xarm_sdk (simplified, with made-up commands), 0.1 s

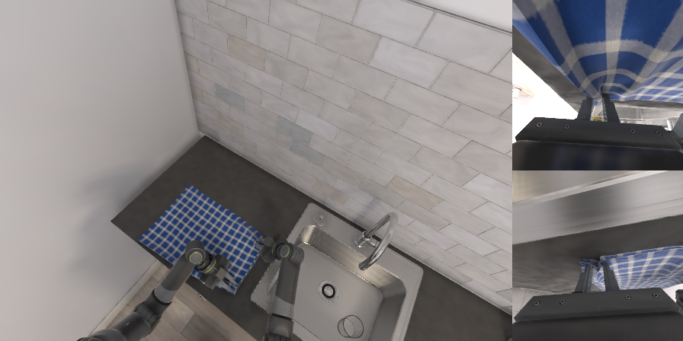R 658 115 188, 9 64 -76, -99 12 -1, 20. L 458 115 188, 2 -72 -70, 100 3 0, 18. Camera 313 -25 1267, 49 28 -83, 56 -83 6
right.set_servo_cartesian([658.3, 115.0, 188.1, -179.0, 40.5, -96.4])
right.set_gripper_position(155)
left.set_servo_cartesian([458.4, 115.4, 187.5, 179.8, 45.8, 91.6])
left.set_gripper_position(141)

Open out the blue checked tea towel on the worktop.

right.set_servo_cartesian([651.7, 115.9, 183.2, -180.2, 39.7, -97.2])
right.set_gripper_position(78)
left.set_servo_cartesian([465.2, 116.8, 183.0, 180.0, 44.9, 92.3])
left.set_gripper_position(71)
